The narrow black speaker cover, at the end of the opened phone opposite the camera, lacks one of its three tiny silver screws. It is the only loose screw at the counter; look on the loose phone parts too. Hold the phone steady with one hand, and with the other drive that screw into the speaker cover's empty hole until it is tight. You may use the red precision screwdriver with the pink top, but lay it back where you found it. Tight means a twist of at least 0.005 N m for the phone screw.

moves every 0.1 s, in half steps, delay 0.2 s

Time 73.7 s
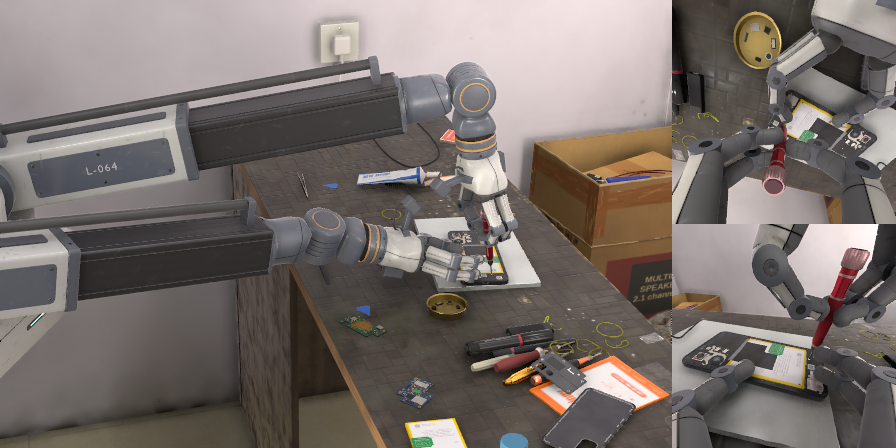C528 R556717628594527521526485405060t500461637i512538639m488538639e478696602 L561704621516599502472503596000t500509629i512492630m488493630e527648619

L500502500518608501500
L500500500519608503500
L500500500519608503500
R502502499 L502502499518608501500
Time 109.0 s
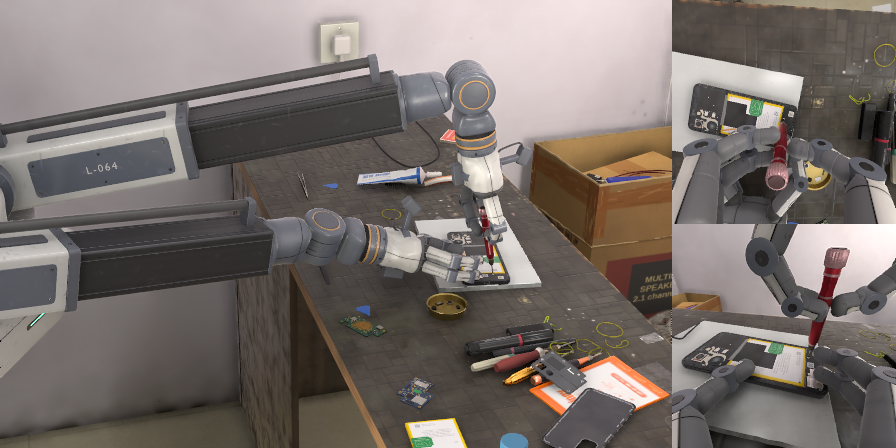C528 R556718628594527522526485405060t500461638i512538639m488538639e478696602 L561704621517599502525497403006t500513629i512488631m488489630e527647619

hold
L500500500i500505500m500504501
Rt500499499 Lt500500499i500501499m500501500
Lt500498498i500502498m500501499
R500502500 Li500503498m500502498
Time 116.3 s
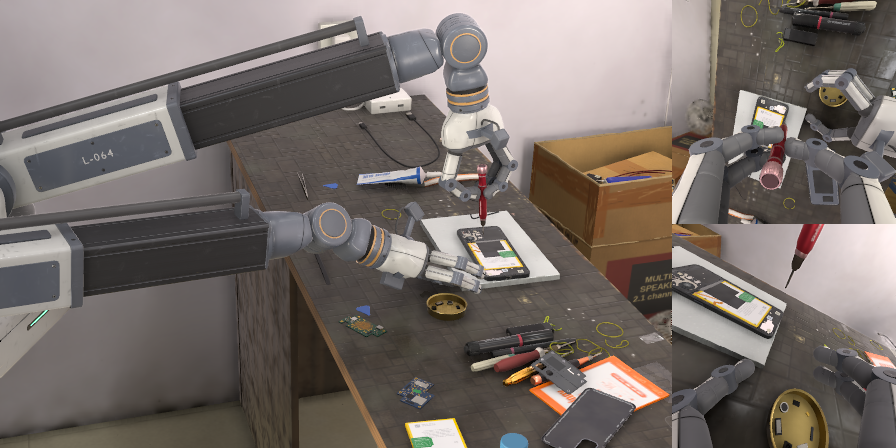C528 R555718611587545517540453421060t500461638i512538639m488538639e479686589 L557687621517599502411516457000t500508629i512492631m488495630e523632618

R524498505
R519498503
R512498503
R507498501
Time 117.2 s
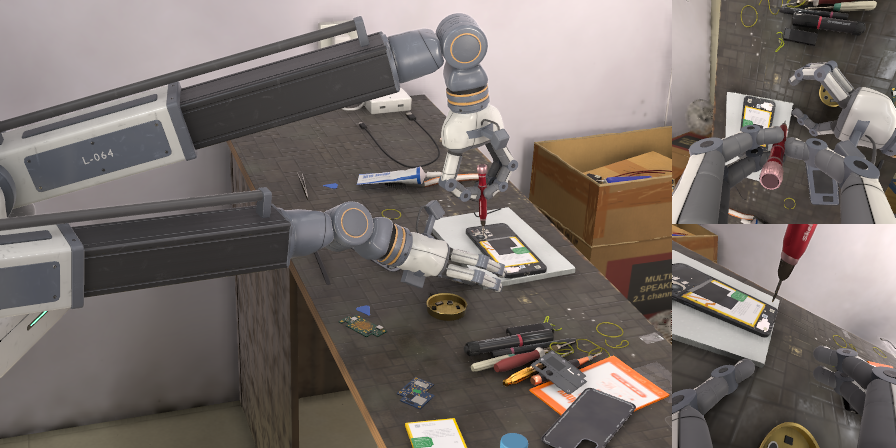C528 R561718611587545517540453421060t500461638i512538639m488538639e485686590 L557687621517599502411516458000t500508629i512492631m488495630e523632618

R475464493503502497500i500489494m500489494
R473454488507508495500t500507496i500492498m500492498
R465458480514516487500
R458470474524524479500t500502500
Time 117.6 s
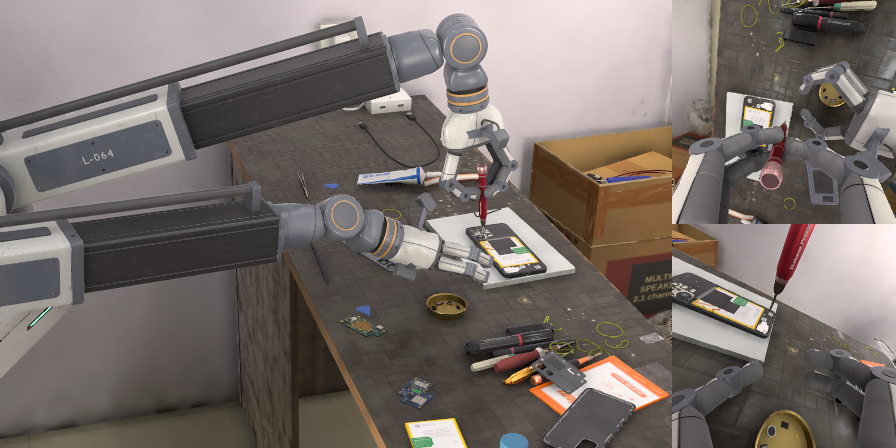C528 R557711610589543516537454419036t500472630i512526631m488526631e480682589 L557687621517599502411516458000t500508629i512492631m488495630e523632618

R451476478532522473500t500503500
R446474486536514472500
R438472498538504473500
R432472510539496474500
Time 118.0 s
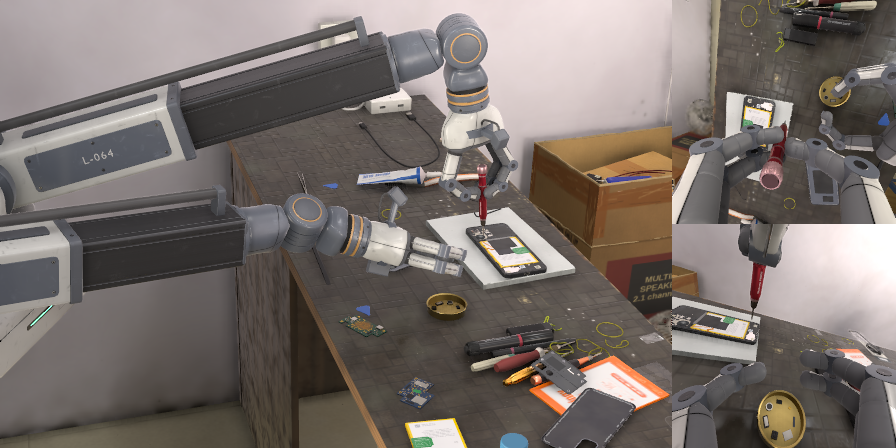C528 R547705606596525510518468407030t500475629i512523631m488523631e466686587 L557687621517599502411516458000t500508629i512492631m488495630e523632618

R426476521541488478500
R427478527538484482500
R442484523529484487500
R461490517519488494500
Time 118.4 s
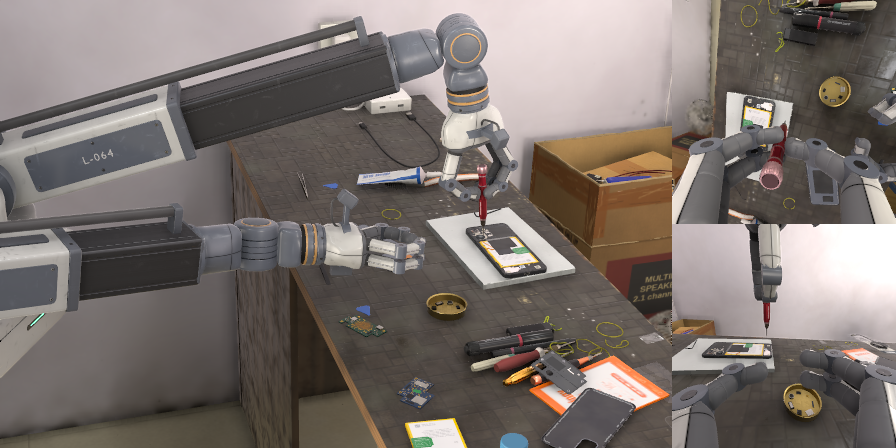C528 R532700609598505521521491403030t500476629i512523631m488523631e451691584 L557687621517599502411516457000t500508629i512492631m488495630e523632618

R480496509510494498500
R493498505504498498500
hold
hold
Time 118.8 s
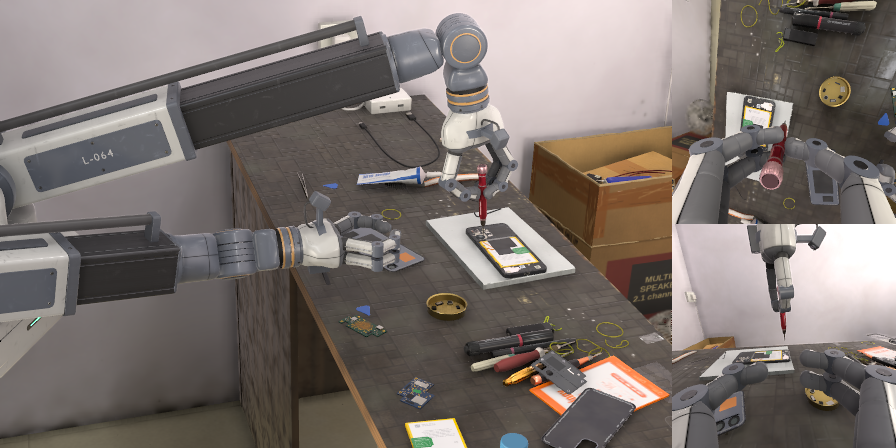C528 R527698612596500527527499404030t500476629i512523631m488523631e447693583 L557687621517599502411516458000t500508629i512492631m488495630e523632618

L493498499501502502500
L485496496502504504500
L472496490501508508500
L458498488502510510500
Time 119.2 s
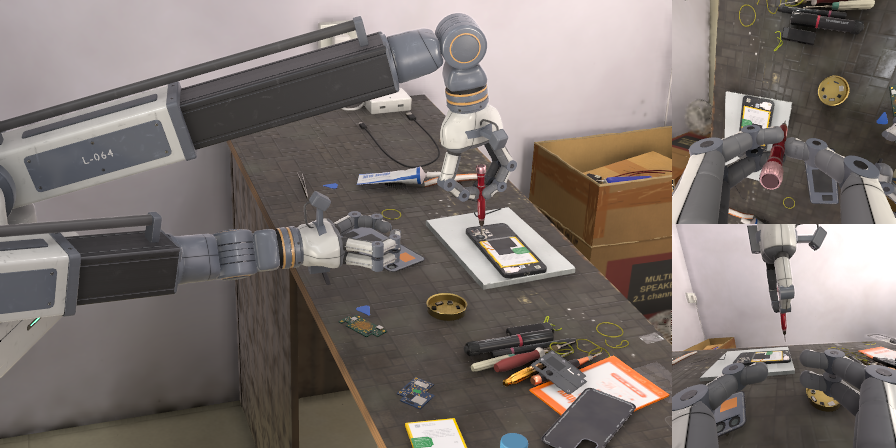C528 R527698612596500527527499404030t500476629i512523631m488523631e447693583 L555686621515599502410515459000t500508629i512492631m488495630e522632618

L445504484502512514500
L440510482502514514500
L443516483502514514500
L449518487501512513500
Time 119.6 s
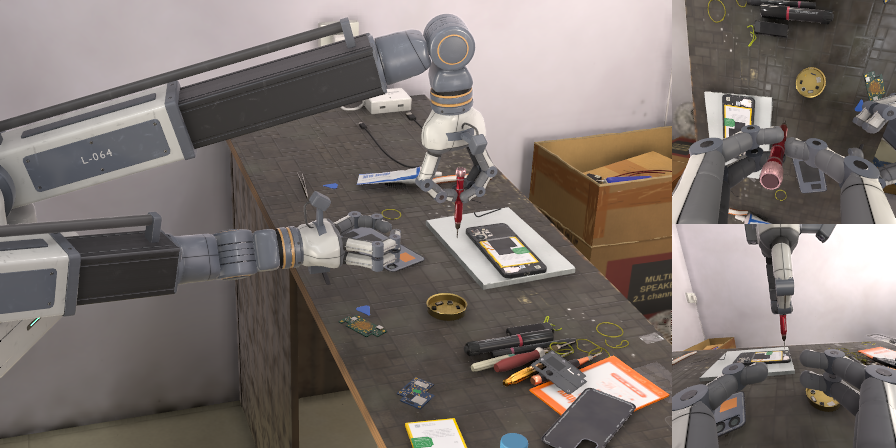C528 R527698612596500527527499404030t500476629i512523631m488523631e447693583 L545687618507600502406507467000t500508629i512492631m488495630e517633615

L464516492500508511500
L478510494501504506500
L492504497500502504500
hold
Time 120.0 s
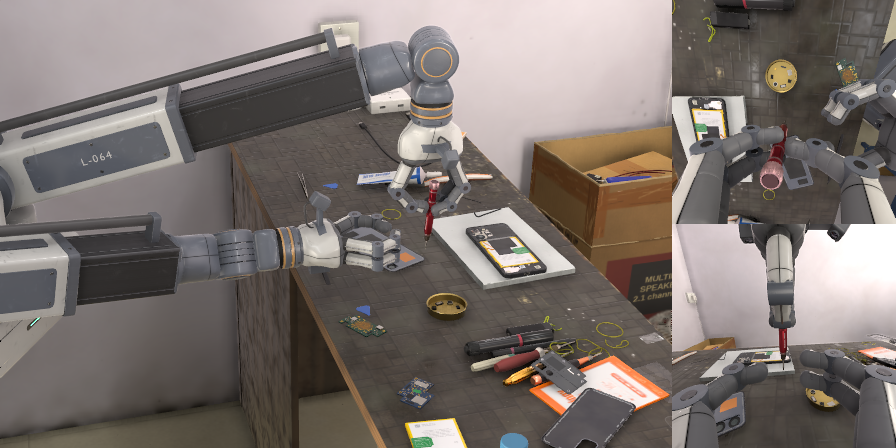C528 R527698612596500527527499404030t500476629i512523631m488523631e447693583 L536691616500600503404501473000t500508629i512492631m488495630e513636613

L500500500
hold
hold
hold
R510496502i500499500m500499500 L498498501502500495500
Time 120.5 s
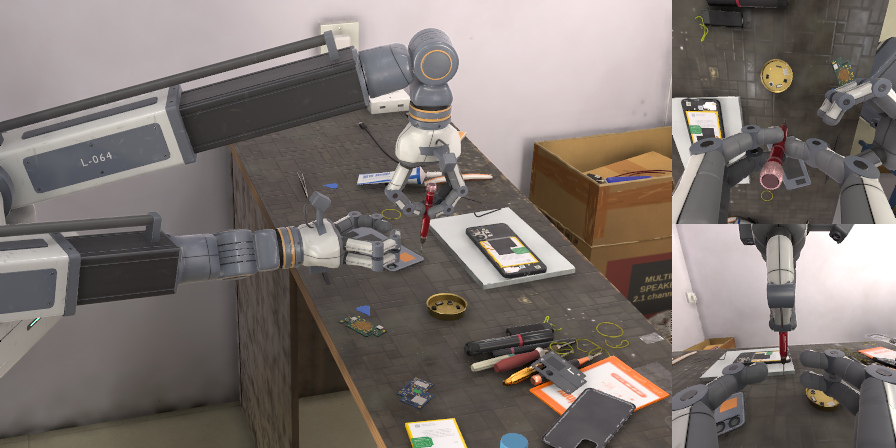C528 R527698612596500527527499404030t500476629i512523631m488523631e447693583 L536691615499600503404500473000t500508629i512492631m488495630e513636613

R521496504t500502499i500497499m500497499 L497498499502500490500
R531494506t500499500i500499500m500499500 L495498498502500488500
R534496507t500503499i500497499m500497499 L496498500502500488500
R534496507t500502501i500499500m500499500 L497498499
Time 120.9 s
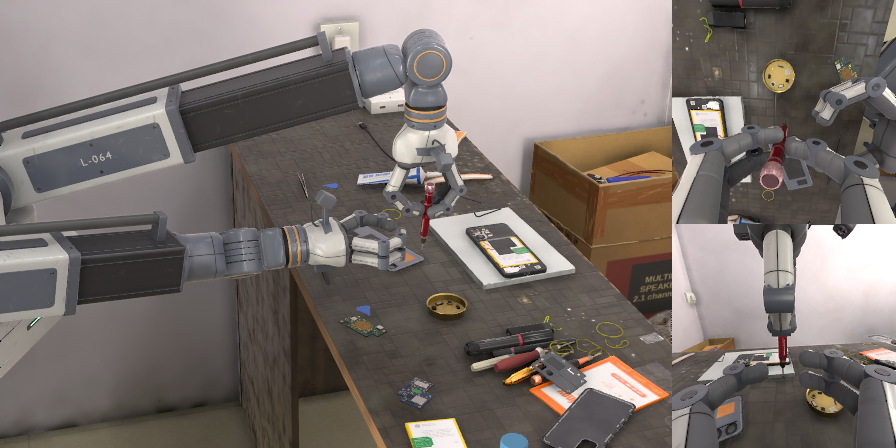C528 R531698613596500527527499404027t500477629i512521631m488521631e451692584 L536691615504600504404505473000t500508629i512492631m488495630e509636612

R530498509t500502499i500498499m500498499
R525498509t500501500i500500501m500500501
R522498506t500501500i500498500m500498500
Rt500500501i500500501m500500501
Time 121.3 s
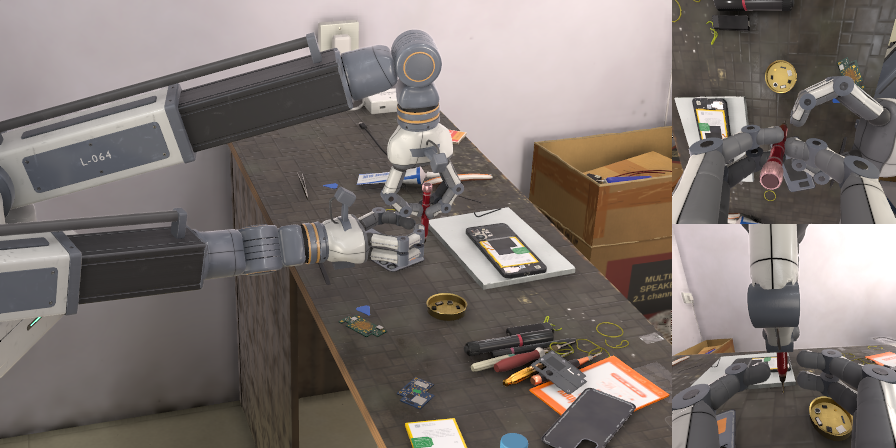C528 R537698615596500527527499404024t500479629i512520630m488520630e457692586 L535691615507600504404508473000t500508629i512492631m488495630e507636612

hold
Ri500501500m500501500
R500498500
Rt500504500i500495500m500495500
Rt500505500
Rt500505500i500495500m500495500
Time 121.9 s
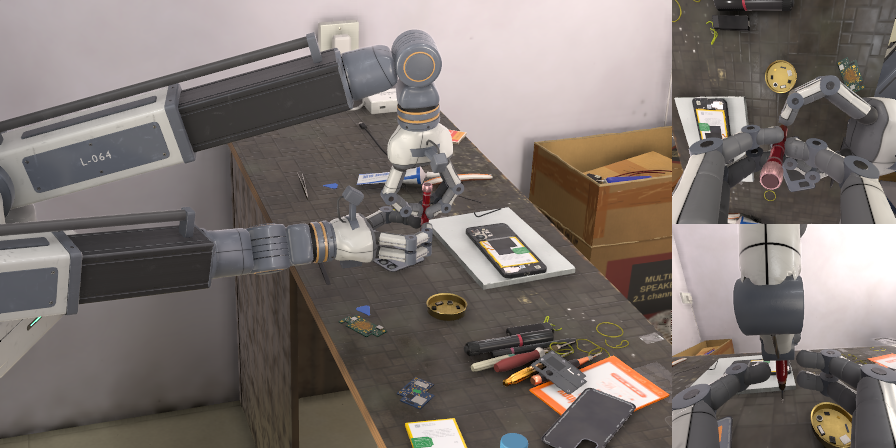C528 R539697615596500527527499404024t500479630i512520631m488520631e458692586 L535691615507600504404508473000t500508629i512492631m488495630e507636612

Rt500504500i500495500m500495500
Rt500503500i500495500m500495500
Rt500503500i500495500m500495500
Rt500504500i500495500m500495500
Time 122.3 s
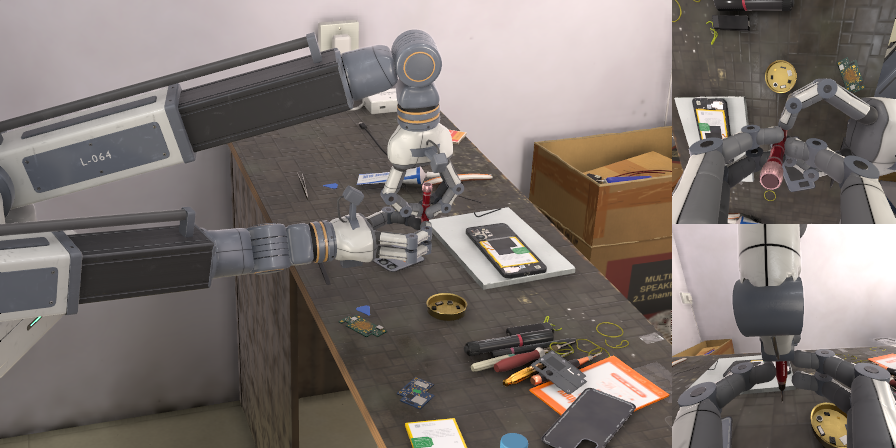C528 R539697615596500527527499404011t500485630i512513631m488513631e458692586 L535691615507600504404508473000t500508629i512492631m488495630e507636612

Rt500501500i500495500m500495500
Rt500500499i500499499m500499499
Rt500503497i500497498m500498498
Rt500507495i500495496m500496497
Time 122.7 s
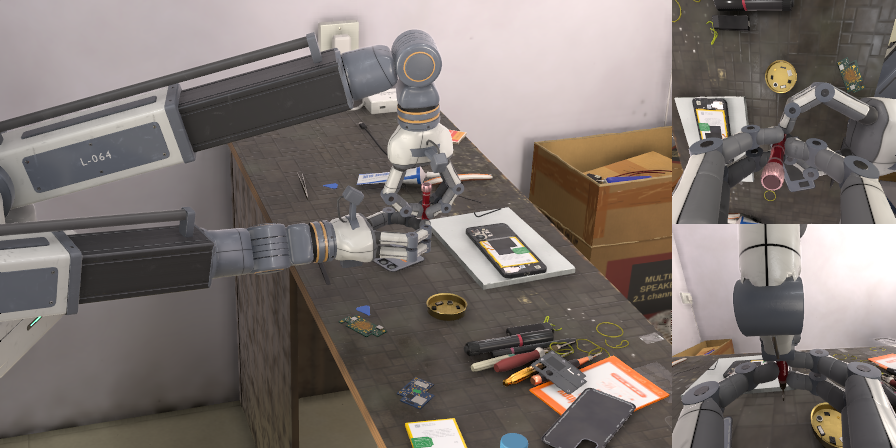C528 R539697615596500527527499404006t500486630i512509632m488508631e458692586 L535691615507600504404508473000t500508629i512492631m488495630e507636612

Rt500509495i500493496m500494497
hold
Rt500509495
Rm500493496
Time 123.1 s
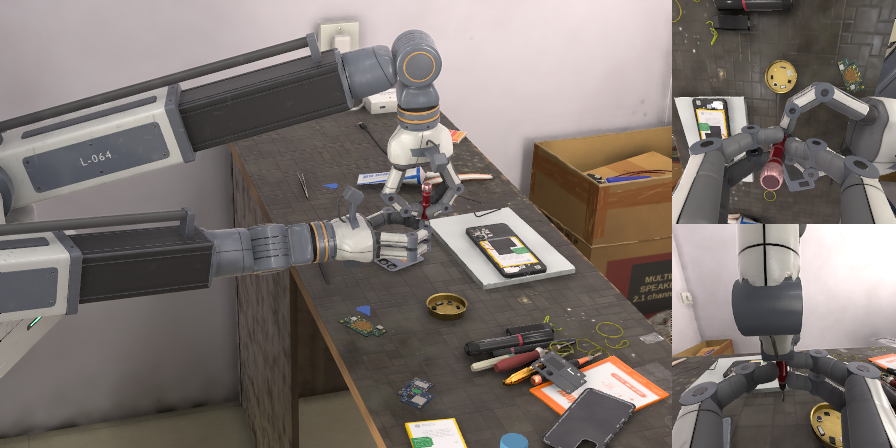C528 R539697615596500527527499404005t500487629i512509631m488509631e458692586 L535691615507600504404508473000t500508629i512492631m488495630e507636612

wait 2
L500500500t500499498i500502498m500499499
Lt500505500i500496499m500493500
Lt500512502i500489500m500487501
Lt500513501i500488500m500485501
Li500489500m500486501
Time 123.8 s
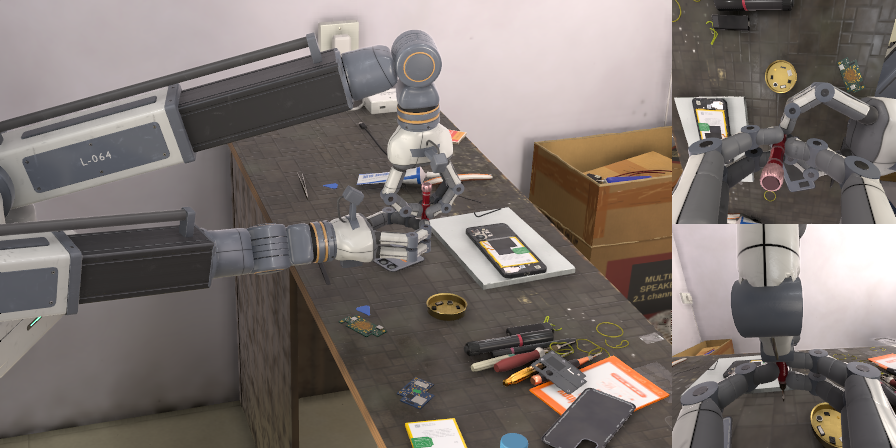C528 R539697615596500527527499404005t500487630i512509631m488509631e458692586 L535691615507600504404508473003t500511629i512490631m488492629e507637612

Li500494500m500493501
Li500498500m500498500
hold
hold
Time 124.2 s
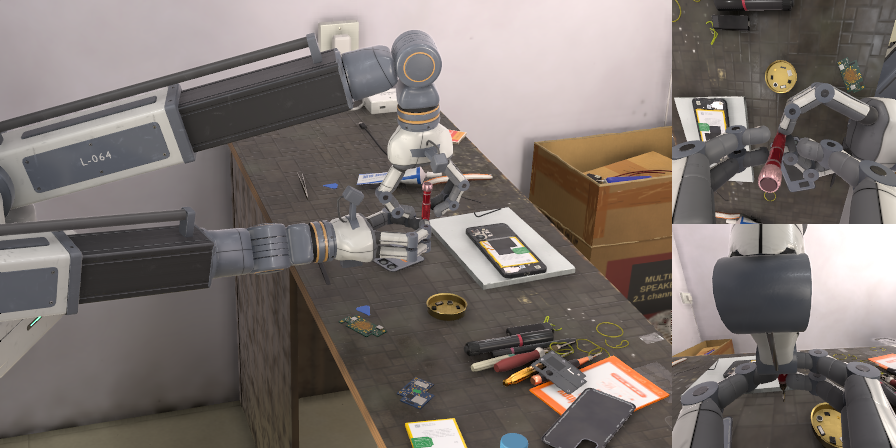C528 R539697615596500527527499404005t500487630i512509631m488509631e458692586 L535691615507600504404508473027t500522630i512478631m488478631e507637612

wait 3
L500490500
L500482500
hold
L500494500
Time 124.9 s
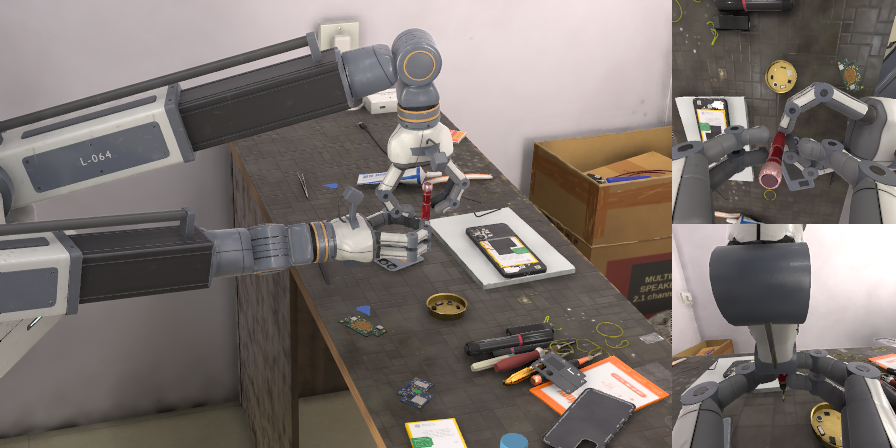C528 R539697615596500527527499404005t500487630i512509631m488509631e458692586 L535689615507600504404508473027t500522630i512478631m488478630e507635612

hold
hold
R501498497493500499500 Lt500499500
R501498493485500496500 L501498502503500501500i500502500m500502500
R503498488470500491500 L501496502503500503500
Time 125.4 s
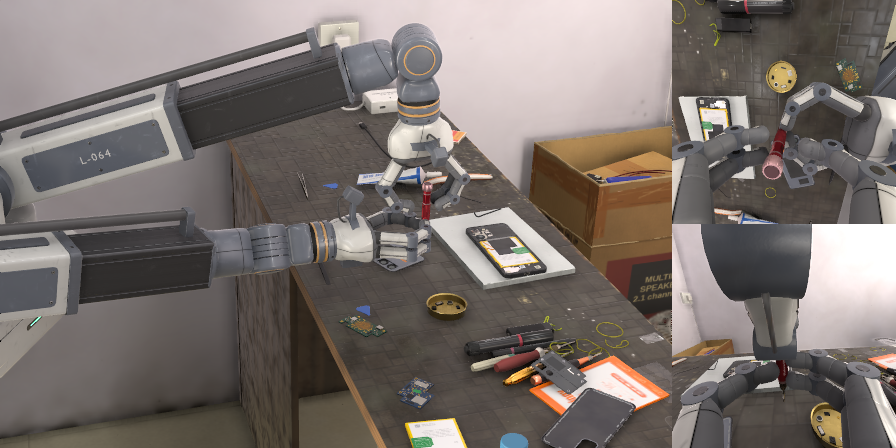C528 R539697615596500527527497404005t500487630i512509631m488509631e458692586 L535689615507600504404508473027t500522630i512478631m488478630e507634612

R503498481453500487500 L501496502504500505500i500501500m500501500
R505492476438500483500 L501494502507500506500
R506488473430500480500 L501494502507500506500
R506484473428498479500 L503492501508500508500
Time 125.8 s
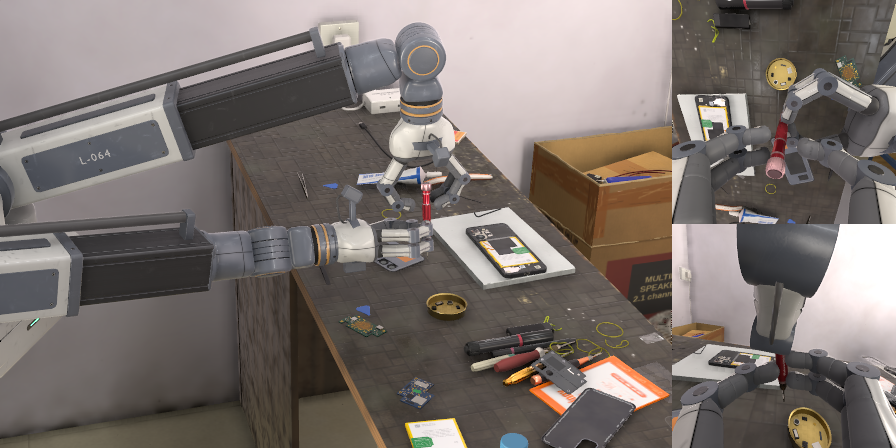C528 R539697611596500527525466410005t500487630i512509631m488509631e459692583 L536688616504600508404506473025t500522630i512479631m488479630e509634611

R505482476426498480500 L502492504508500508500
R504478479425500478500 L503494503508500508500
R503476481428500479500 L502494504507500506500
R501474487435500480500 L502494504505500507500
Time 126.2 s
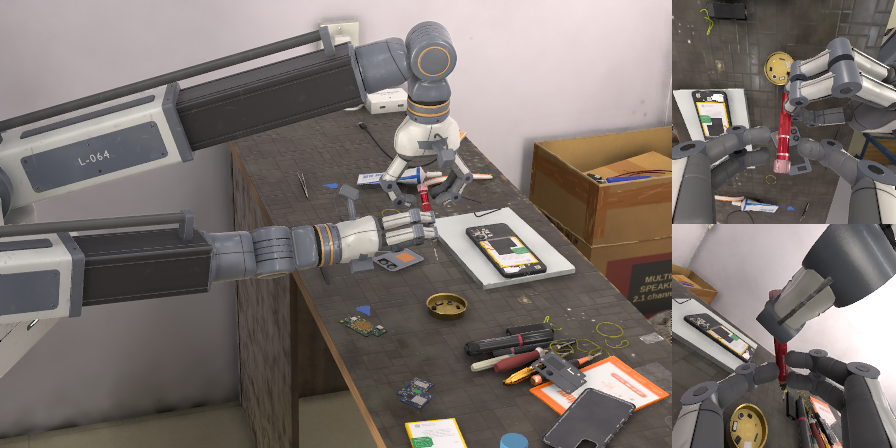C528 R540693606596500528517421441005t500487630i512509631m488509631e460689578 L536687616499599513404503474025t500522630i512479631m488479630e512633608

R501476491445500484500 L501494502504500505500
R500484496460500489500 L501496502504500505500
R501490497475500493500
R500494500
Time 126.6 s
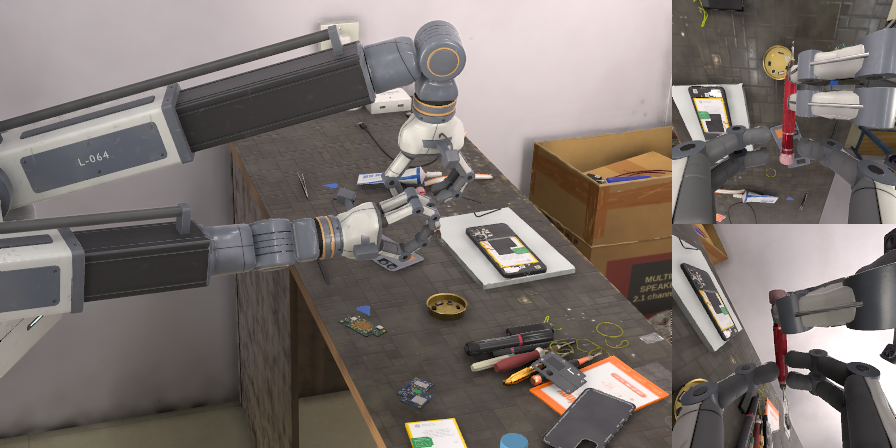C528 R541689604596500528507403476005t500487630i512509631m488509631e460685576 L536686617496599516404500474025t500522630i512479631m488479630e515632607

R500496500497500499500
hold
hold
L500500500t500496500i500504500m500504500
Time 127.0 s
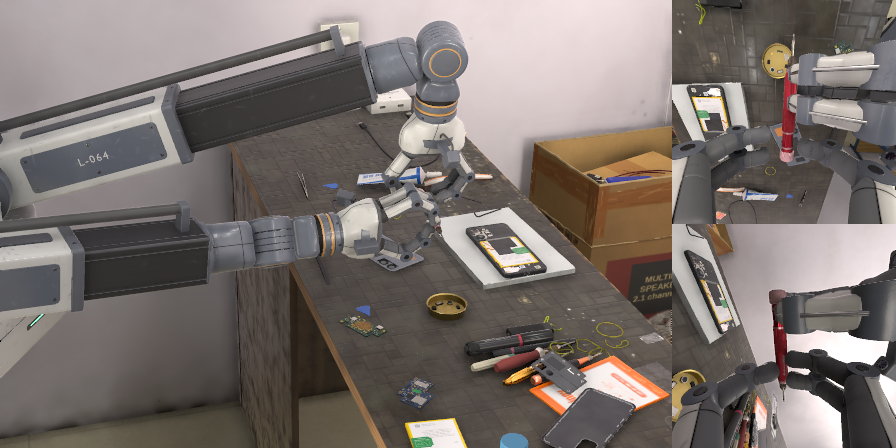C528 R541688603596500528506402481005t500487630i512509631m488509631e460685576 L536686617495598517404500474025t500522630i512479631m488479630e515632607

L500502500i500505500m500505500
Lt500496500i500505500m500505500
Lt500497500i500505500m500505500
Lt500497500i500505500m500505500
Lt500497499i500505500m500505500
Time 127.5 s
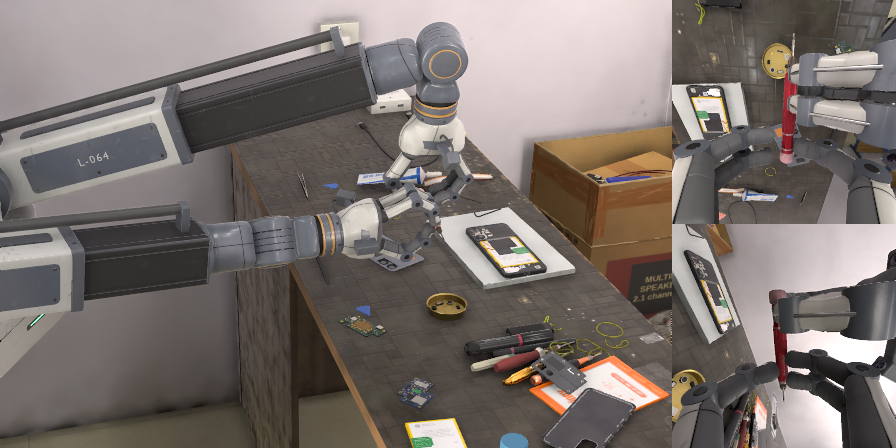C528 R541688603596500528506402481005t500487630i512509631m488509631e460685576 L536686617495598517404500474016t500518630i512484631m488484630e515633607

Lt500496499i500505500m500505500
Lt500501499i500505500m500505500
Lt500502500i500505500m500501500
Li500505500m500499500
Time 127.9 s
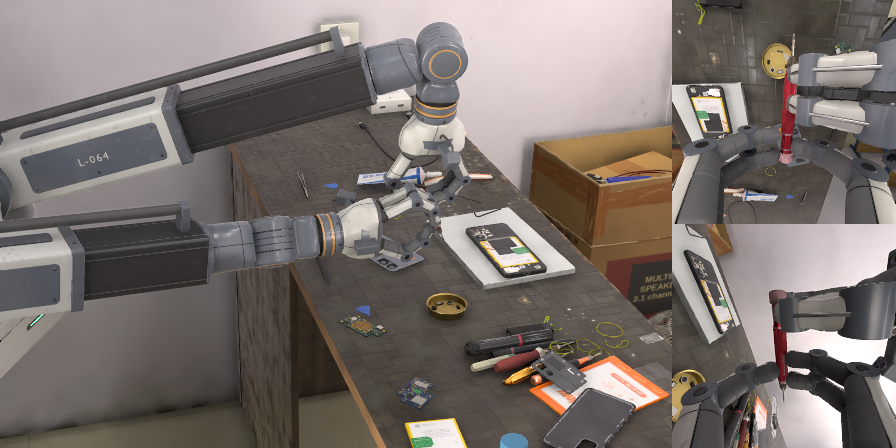C528 R541688603596500528506402481005t500487630i512509631m488509631e460685576 L536686617495598517404500474008t500515630i512490631m488489631e515633607

Lt500497499i500500499m500501499
Lt500494497i500501498m500503498
Lt500492497i500502498m500505498
Lt500494497i500503498
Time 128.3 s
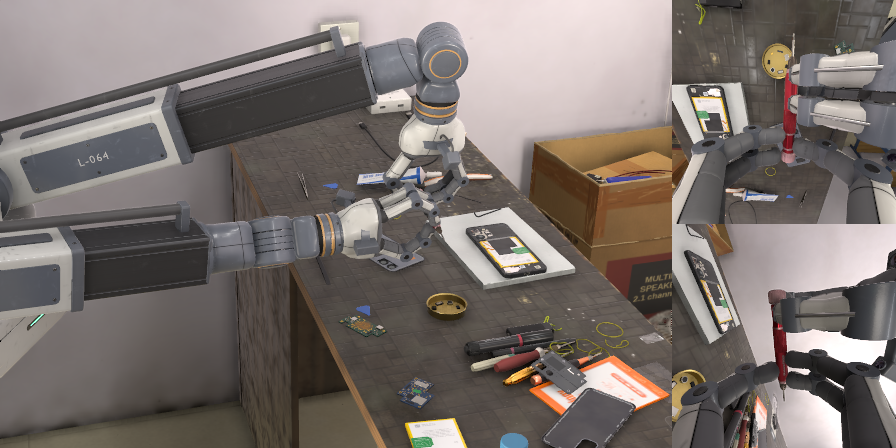C528 R541688603596500528506402481005t500487630i512509631m488509631e460685576 L536686617495598517404500474008t500516630i512492631m488490630e515633607

Li500504498
hold
hold
Rt500505497i500496498m500496498
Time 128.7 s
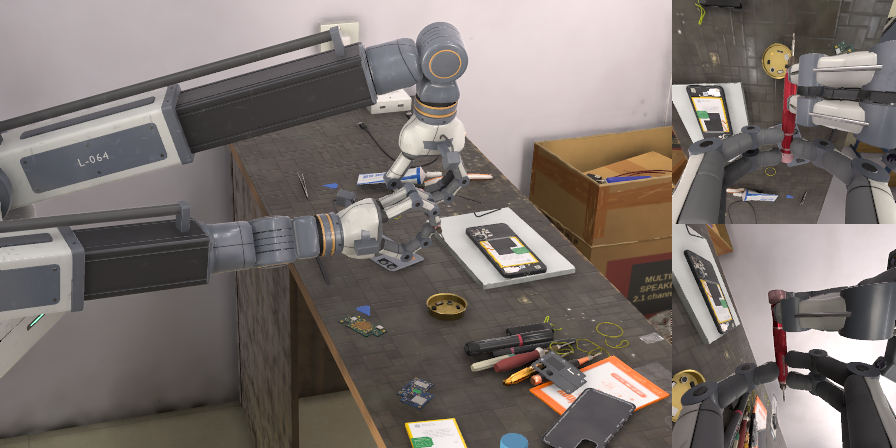C528 R541688603596500528506402481005t500487630i512509631m488509631e460685576 L536686617495598517404500474006t500515630i512492631m488491630e515633607

Rt500501500i500499500m500499500
Rt500499500i500501500m500501500
Rt500497500i500503500m500503500
Rt500496500i500505500m500504500
Rt500493500i500509500m500509500
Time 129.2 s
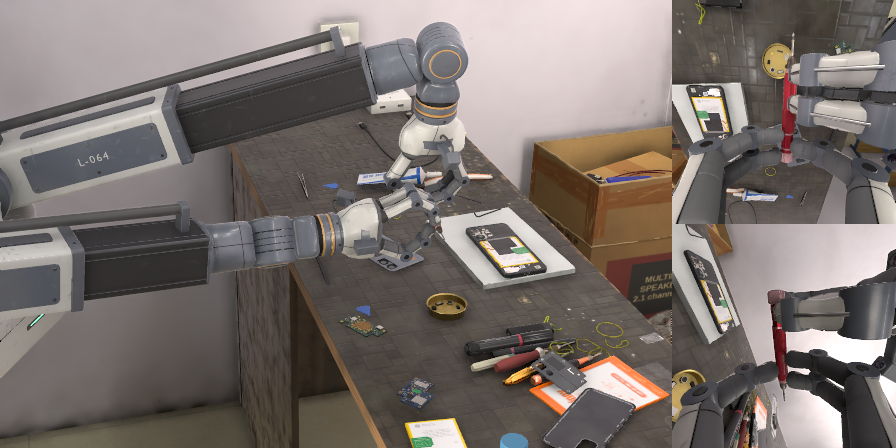C528 R541688603596500528506402481007t500485630i512510631m488510631e460685576 L536686617495598517404500474006t500515630i512492631m488491630e515633607

Rt500493500i500510500m500510500
Ri500507500
Rt500498500
hold
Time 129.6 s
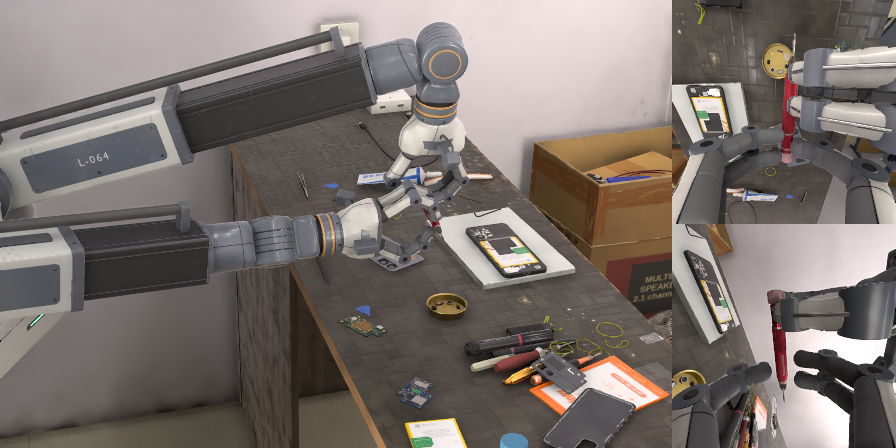C528 R541688603596500528506402481024t500478630i512520631m488520631e460685576 L536686617495598517404500474006t500515630i512492631m488491630e515633607

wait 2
R495500498t500496500i500505500m500504500
R483500496
R468498492
R455498487
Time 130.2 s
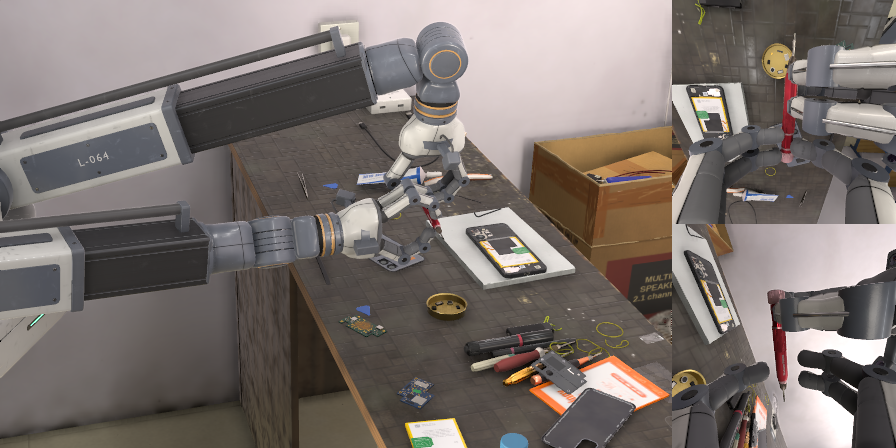C528 R540688603596500528506402481030t500476630i512523631m488523631e458685575 L536686617495598517404500474006t500515630i512492631m488491630e515633607

R452500486
R458500490
R473498492
hold
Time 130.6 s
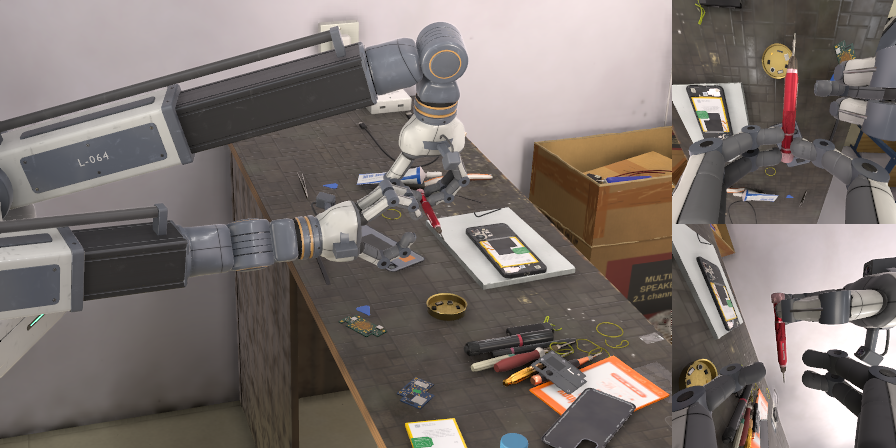C528 R531688601596500528506402481034t500474630i512526631m488525631e449684572 L536686617495598517404500474006t500515630i512492631m488491630e515633607

R497500499
hold
hold
L503502507
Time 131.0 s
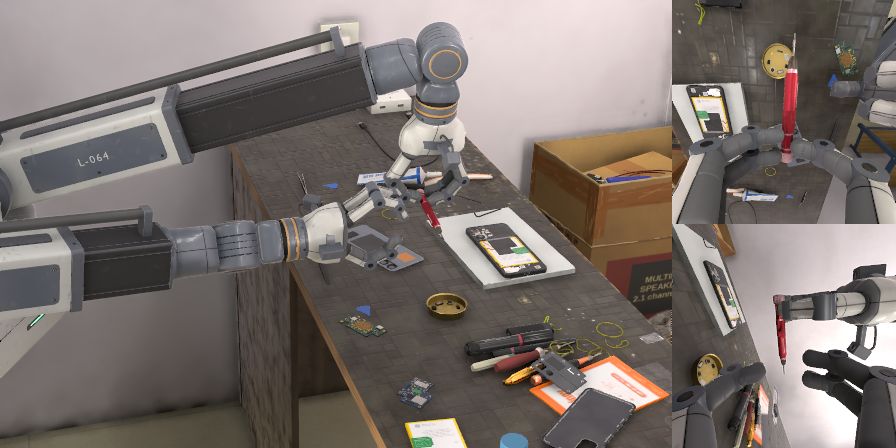C528 R529688600596500528506402481034t500474630i512526631m488525631e448684572 L536686617495598517404500474006t500515630i512492631m488491630e515633607

L509504516499498498500
L515510530497496497500
L523514542496494495500
L529524557494492492500
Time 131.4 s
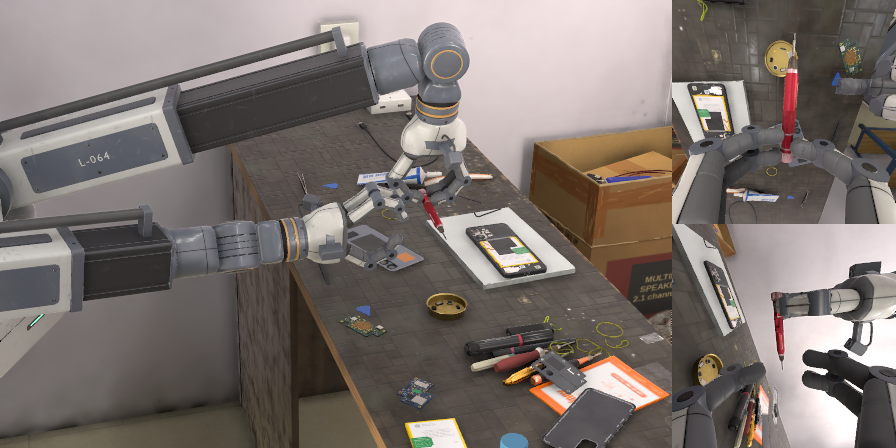C528 R529688600596500528506402481034t500474630i512526631m488525631e448684572 L538687620496599516404501472006t500515630i512492631m488491630e516634610

L531534567492490491500
L530544574492488491500
L529552577493488490500m500505497
L524562577493488490500
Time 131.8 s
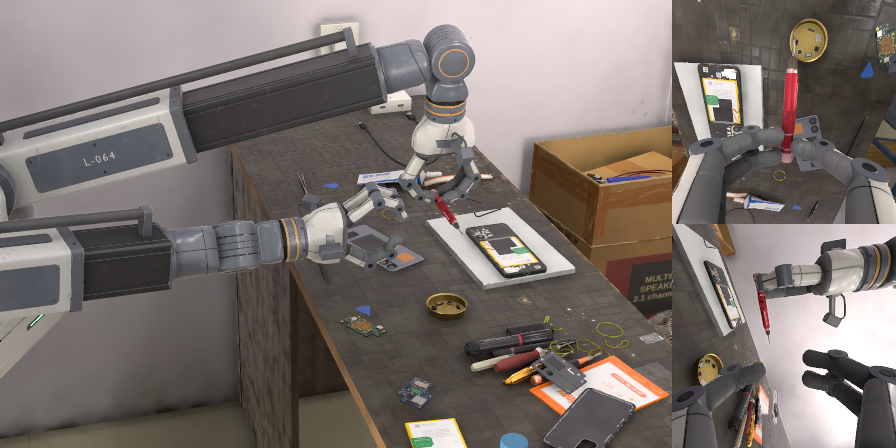C528 R529688600596500528506402481034t500474630i512526631m488525631e448684572 L544695633501599511406504466006t500515630i512492631m488491630e520639624

L522568576493488490500
L519566568494488492500
L514558557497490493500
L508542540498494494500
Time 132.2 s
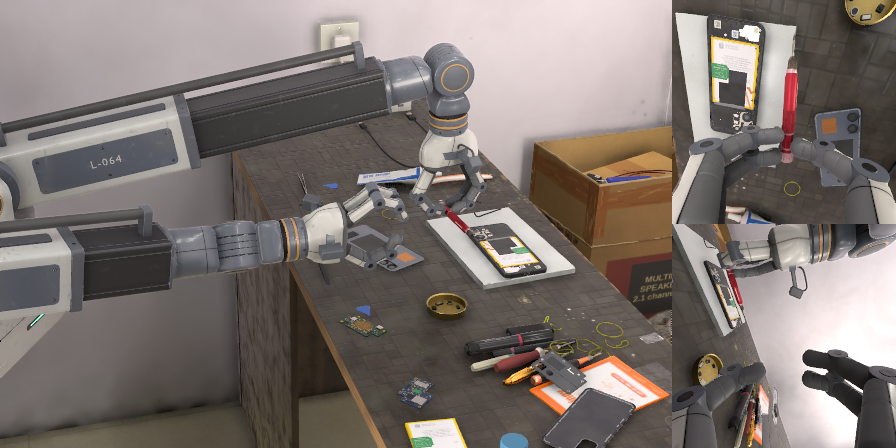C528 R529688600596500528506402481034t500474630i512526631m488525631e448684572 L549708649506600506410508457006t500515630i512492631m488491630e521651640

L504526524498496496500
L500510511
L500502504
hold
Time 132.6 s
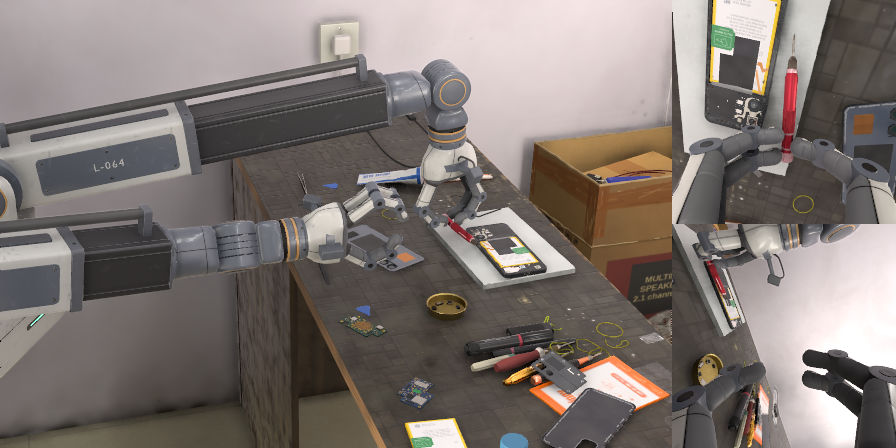C528 R529688600596500528506402481034t500474630i512526631m488525631e448684572 L550715655509599505412510454006t500515630i512492631m488491630e521656645

hold
L502504499499502498500
L502512499499504498500
L503516501500504500500
L503514501500504500500
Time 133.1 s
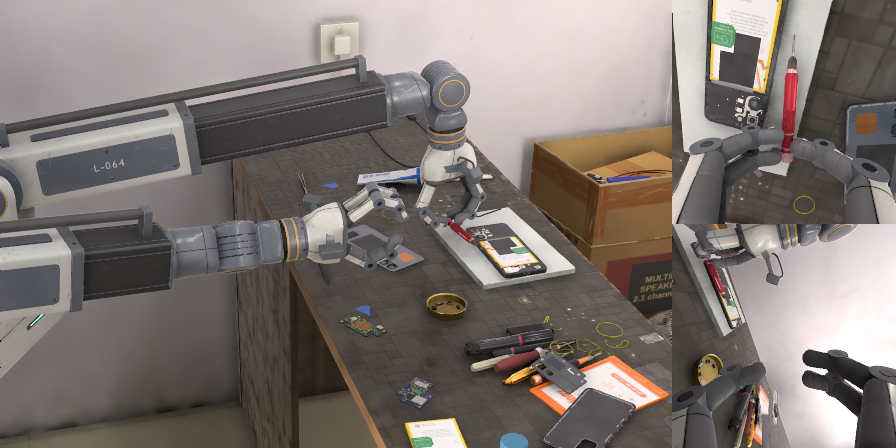C528 R529688600596500528506402481034t500474630i512526631m488525631e448684572 L551716655510599505411511455006t500515630i512492631m488491630e521658646

L503508501
hold
L500498500
hold
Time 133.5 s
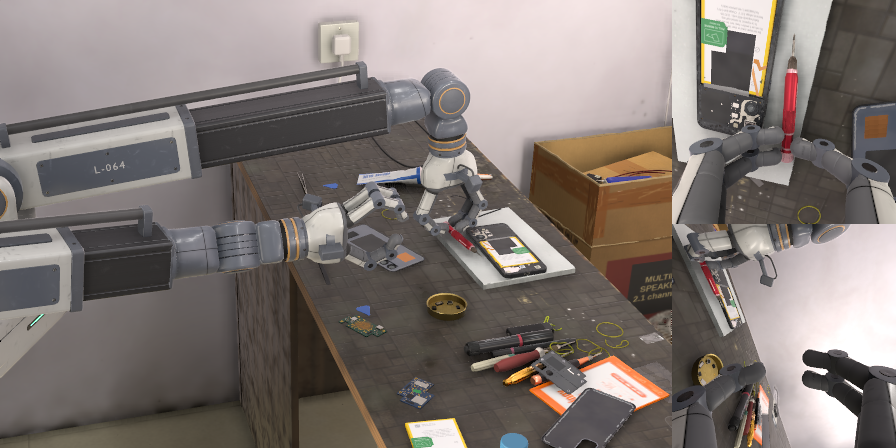C528 R529688600596500528506402481034t500474630i512526631m488525631e448684572 L551719655510599505410511457006t500515630i512492631m488491630e521660646

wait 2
L500500500
L500502500
L500504500
L500504500
L500504500
L501506502
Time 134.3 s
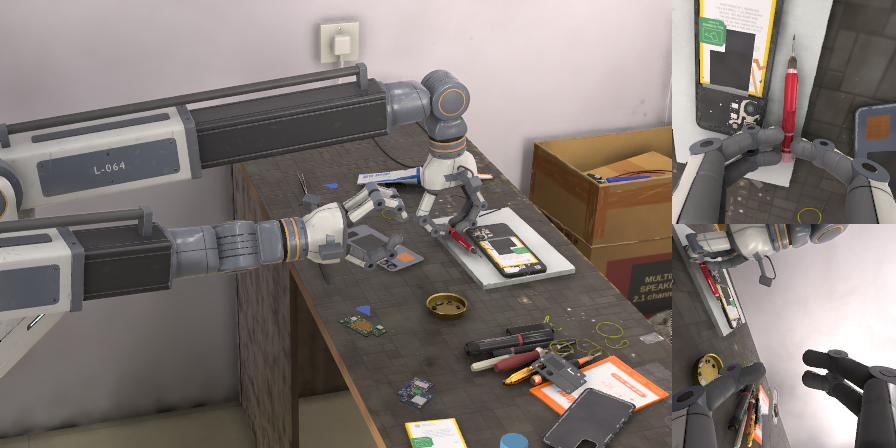C528 R529688600596500528506402481034t500474630i512526631m488525631e448684572 L551719655510599505410511457006t500515630i512492631m488491630e521660646

L501506502
L500506500
L500506500
L500498500
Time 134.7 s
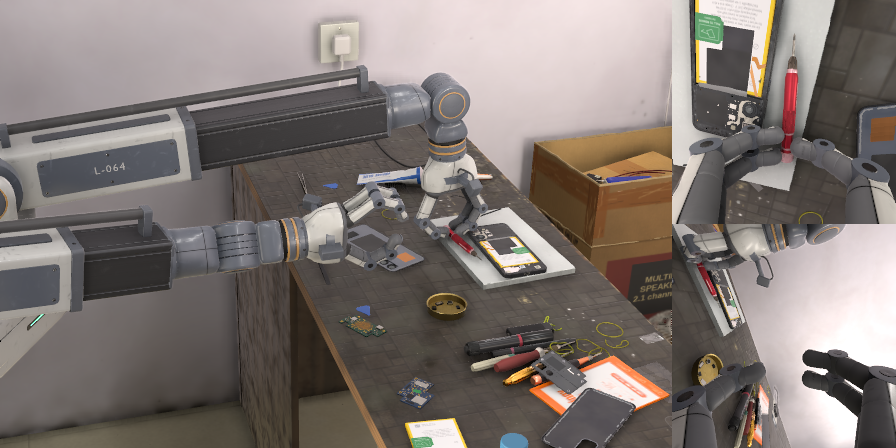C528 R529688600596500528506402481034t500474630i512526631m488525631e448684572 L551720655510599505410511457006t500515630i512492631m488491630e522661646

hold
hold
hold
hold
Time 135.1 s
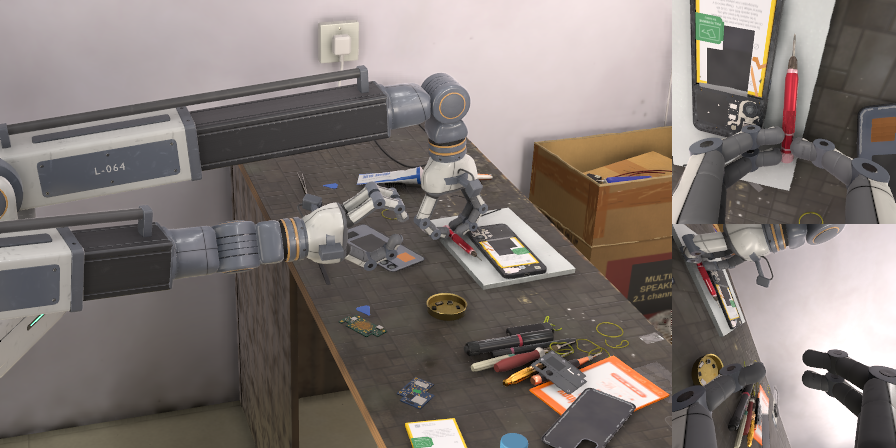C528 R529688600596500528506402481034t500474630i512526631m488525631e448684572 L551720655510599505410511457006t500515630i512492630m488491630e522661646

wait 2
Lt500496498i500502499m500504498
Lt500499499i500501499m500501499
Lt500501500i500499500m500499500
Lt500502500i500498500m500498500
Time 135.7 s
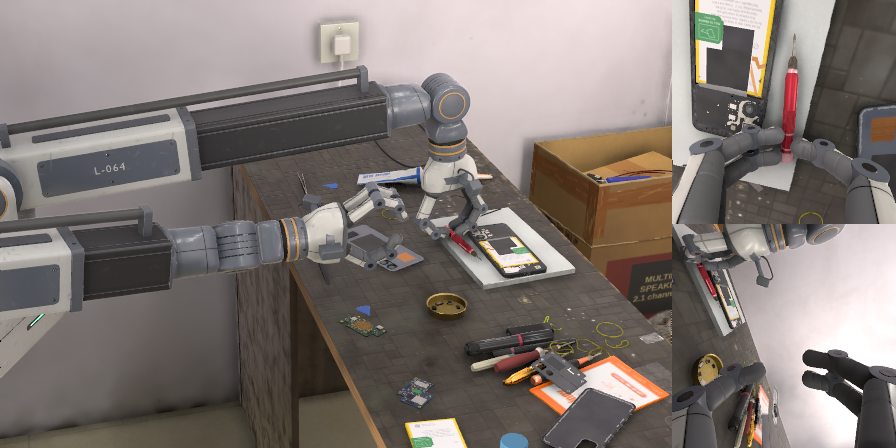C528 R529688600596500528506402481034t500474630i512526631m488525631e448684572 L551720655510599505410511457006t500515630i512492630m488491630e522661646

Lt500504500i500496500m500496500
Lt500505500i500495500m500495500
Li500492500m500493500
L499498498t500501500
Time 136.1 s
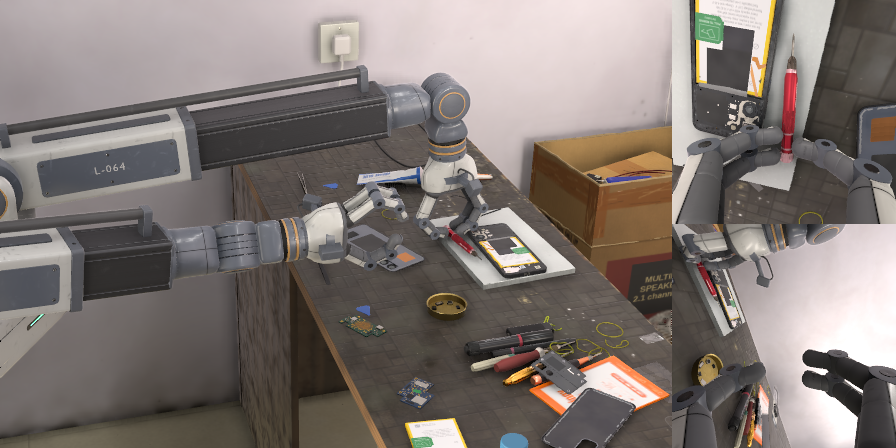C528 R529688600596500528506402481034t500474630i512526631m488525631e448684572 L551720655510599505410511457012t500518630i512489630m488488630e522661646

hold
L500498500t500499500
hold
hold
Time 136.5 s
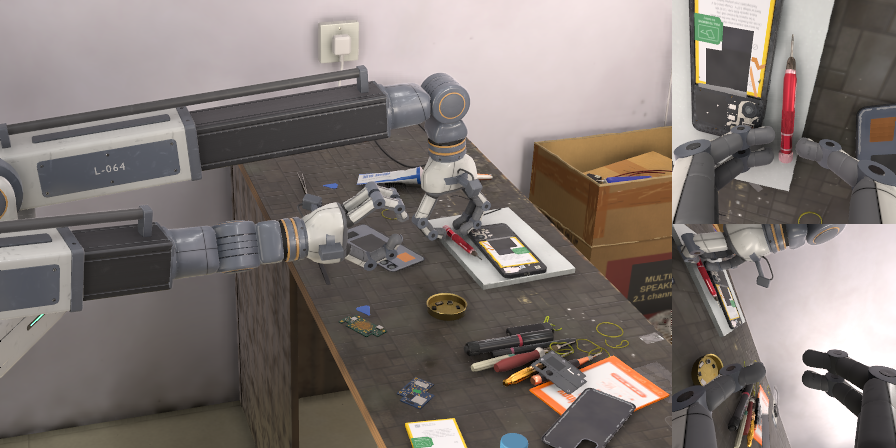C528 R529688600596500528506402481034t500474630i512526631m488525631e448684572 L551720655510599505410511457020t500520629i512482630m488482630e521661646

hold
L499488498i500499500
L497474499t500504500i500496500m500496500
L497460497t500512501i500487500m500487500
L495450498501502497500t500514502i500486502m500486502
L492444497504502489500t500510501i500489501
